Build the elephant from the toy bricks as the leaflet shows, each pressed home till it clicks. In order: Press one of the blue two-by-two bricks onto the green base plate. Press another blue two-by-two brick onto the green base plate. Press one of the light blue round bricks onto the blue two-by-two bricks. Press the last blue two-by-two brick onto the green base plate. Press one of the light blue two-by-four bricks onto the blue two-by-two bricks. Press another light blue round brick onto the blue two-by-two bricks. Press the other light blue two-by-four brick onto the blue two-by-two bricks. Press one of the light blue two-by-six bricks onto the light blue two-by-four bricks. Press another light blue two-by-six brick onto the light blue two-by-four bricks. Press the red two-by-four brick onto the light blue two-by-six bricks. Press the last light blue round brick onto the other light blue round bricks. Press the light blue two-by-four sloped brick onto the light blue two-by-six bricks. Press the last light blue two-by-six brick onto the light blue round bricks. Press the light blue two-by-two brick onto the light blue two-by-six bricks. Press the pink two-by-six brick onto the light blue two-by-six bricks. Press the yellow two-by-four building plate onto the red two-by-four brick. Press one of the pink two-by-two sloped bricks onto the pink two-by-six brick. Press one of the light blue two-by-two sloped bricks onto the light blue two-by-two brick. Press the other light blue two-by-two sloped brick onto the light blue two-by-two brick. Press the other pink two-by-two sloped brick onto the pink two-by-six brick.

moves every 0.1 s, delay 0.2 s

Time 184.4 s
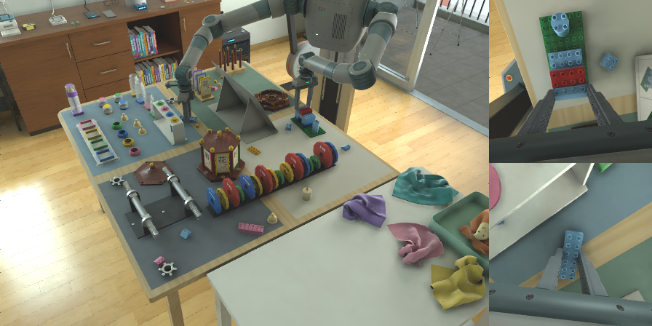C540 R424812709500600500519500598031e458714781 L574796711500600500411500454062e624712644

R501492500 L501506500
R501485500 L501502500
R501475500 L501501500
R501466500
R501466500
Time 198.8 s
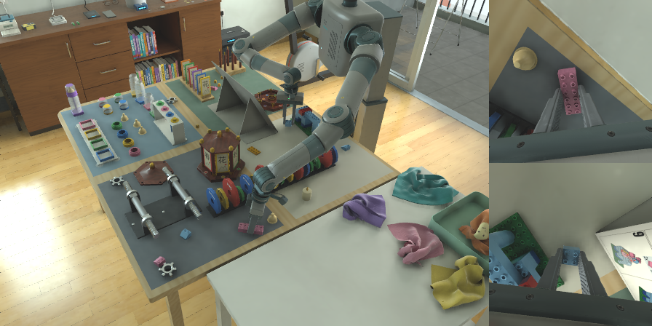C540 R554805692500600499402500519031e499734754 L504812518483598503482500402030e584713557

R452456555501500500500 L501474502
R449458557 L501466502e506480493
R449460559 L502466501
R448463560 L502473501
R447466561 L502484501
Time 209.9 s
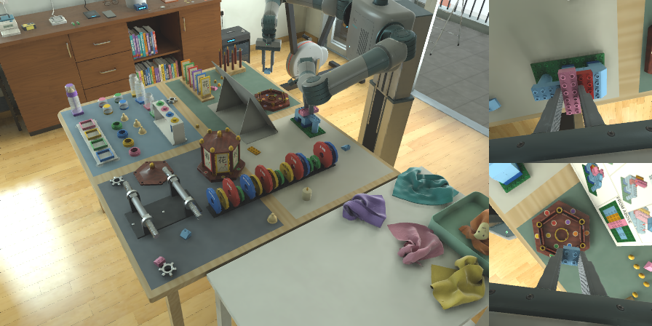C540 R530769762500600500402500519031e550689843 L581791696515598508454500589030e570710607

hold
hold
L502498499499500500510
hold
hold
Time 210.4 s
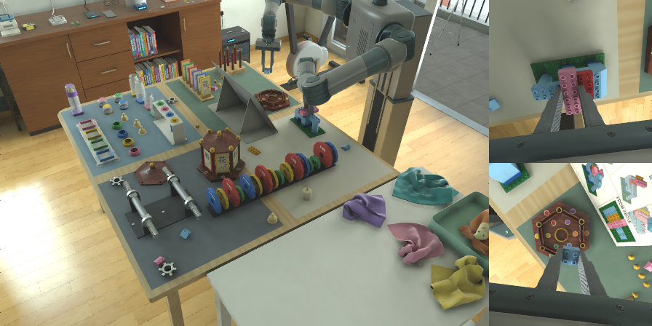C540 R530769762500600500402500519031e550689843 L581791696515598508454500589033e570710607

L501497500
L501490500
L501481498500499500500
L500472488500492500500
L498468476499483501500
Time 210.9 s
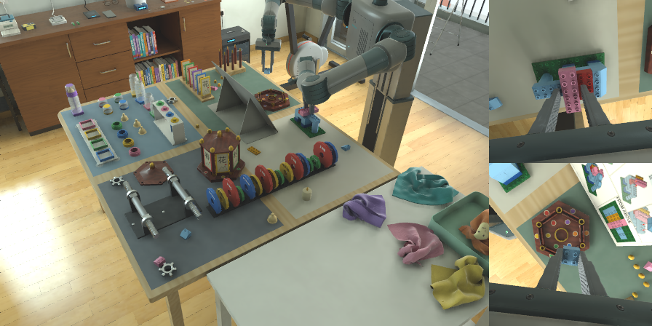C540 R530769762500600500402500519031e550689843 L581790696515599507454501589040e570709608

L495472460498470502500
L494480448497460503533
L491488442497454503500
L488493441496452503500
L485495444495451502500e539491454
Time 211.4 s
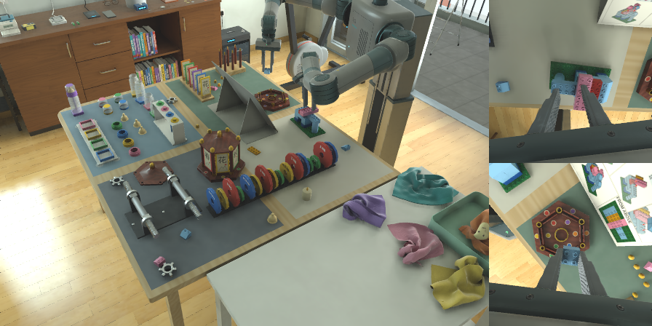C540 R530769762500600500402500519031e550689843 L579779681509599510422501563072e579702590

L482496447495451502500
L479497451495451501500
L477498454494451500500
L475499458494450499500
L473500461494450499500
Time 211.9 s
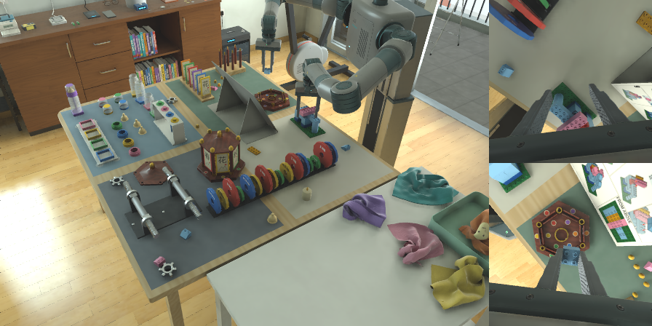C540 R530769762500600500402500519031e551689844 L572777661501600507400501505073e592699576

L470501465495450499500
L468501469495451498500e502499498
L466500473496451497500e497498502
L463498477496451497500e491498507
L461496481496451496500e488498509
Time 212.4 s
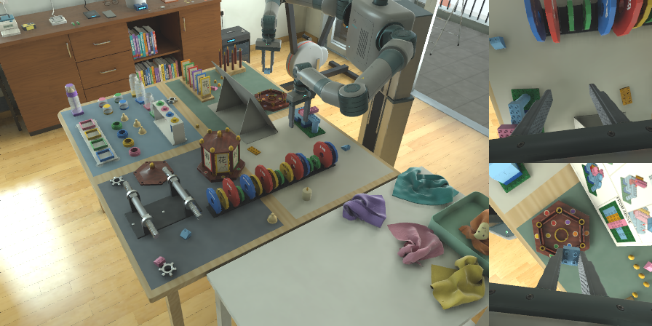C540 R530769762500600500402500519031e550689844 L560778646501600500421501439073e598699571

L458496484497451496500e484498513
L455495489498451496500e481499516
L453496493498451496500
L450495497499451496500
L447496501500451496500
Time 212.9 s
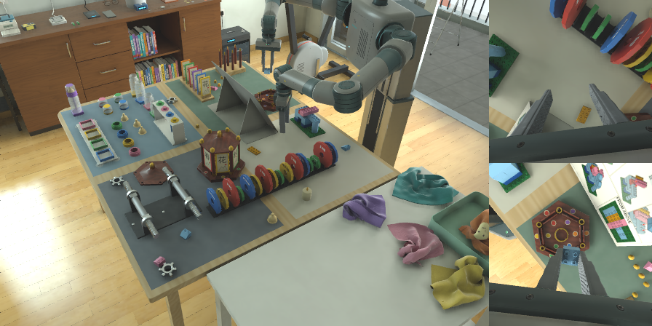C540 R530769762500600500402500519031e550689844 L542777639508600499479501402073e593698575

L445499505501451496500
L445505508501453496500
L450523509501459497500
L457542510502466498500e476525537
L470560507501477499500
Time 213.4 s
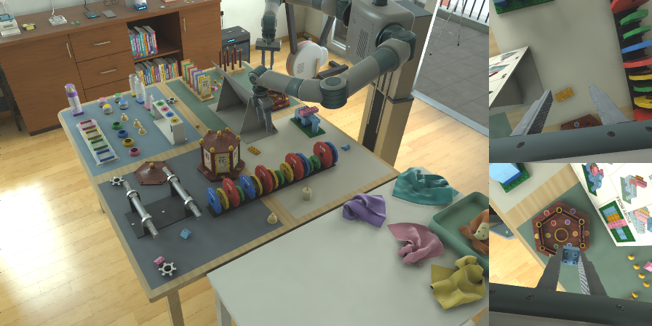C540 R530769762500600500402500519031e551690844 L520777641514599507546500411073e582700586

L482565504501486500500
L493557502
L499542500
L501524500
hold
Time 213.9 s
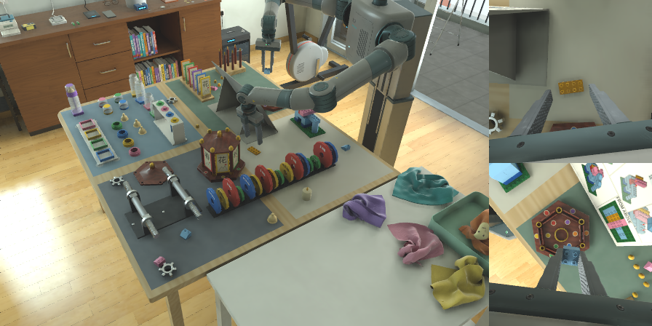C540 R530769762500600500402500519031e551689844 L510799643514598513568500427073e576712598

hold
hold
hold
L502513499499499501500
L502525500
L502532500
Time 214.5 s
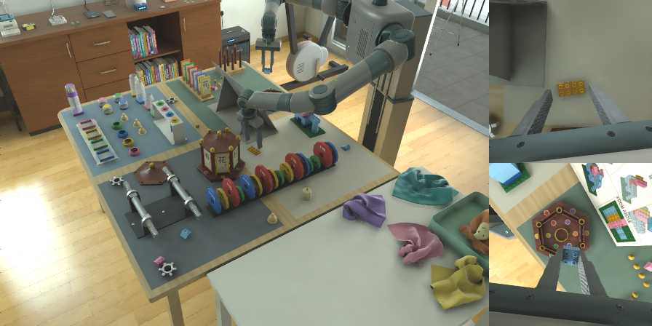C540 R530769762500600500402500519031e551689844 L510803643513598512568500427073e576716600

L502528500
L501518499
hold
hold
L501500500500500500460
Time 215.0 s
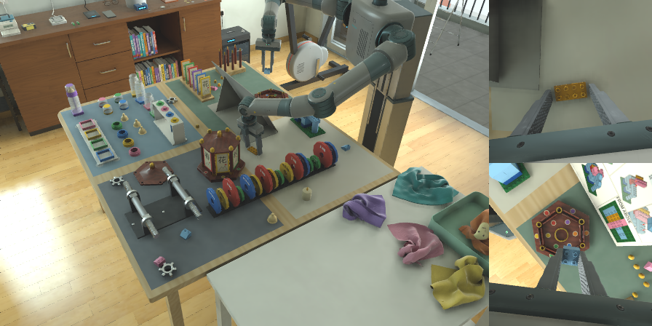C540 R530769762500600500402500519031e551689844 L510814643512599512569500427073e577721602

L501500500500500500460
L501500500500501500460
L501500500500501500490
L501500500500501500490
L501499500500500500490e497497503
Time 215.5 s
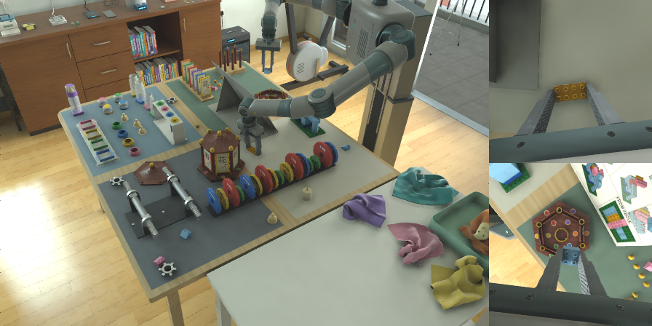C540 R530769762500600500402500519031e551689844 L510814643512599511569500427063e576722603

L501496500
L501489500
L502477500
L502458500
L503439499
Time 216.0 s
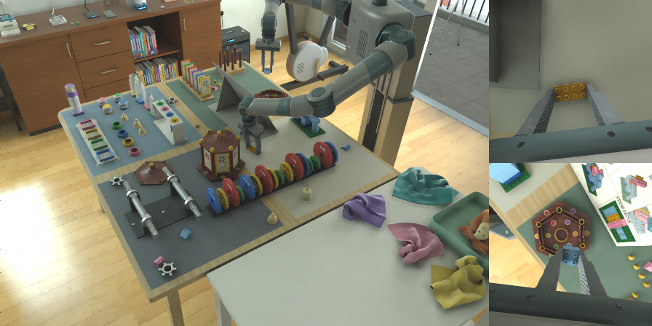C540 R530769762500600500402500519031e551689844 L510813643512599511568500427063e576720603

L507426499501502500500e501461480
L516422498501506500500
L532430497501512499500
L549443496500519499500
L567465497500527499500
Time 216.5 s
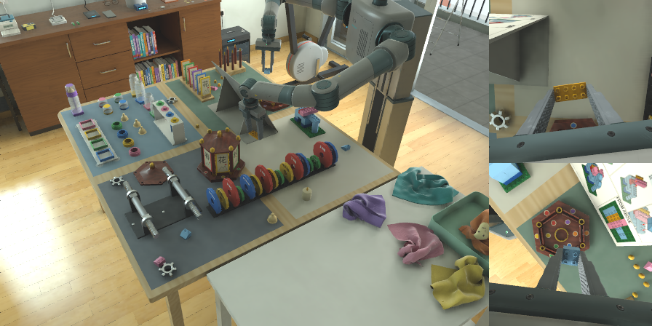C540 R530769762500600500402500519031e551689844 L512787643512599511566501425063e577708595

L579484500500533499500e528490466
L586497507500539499500
L587503515500543498500
L584504527500546498500
L578504537500548498500
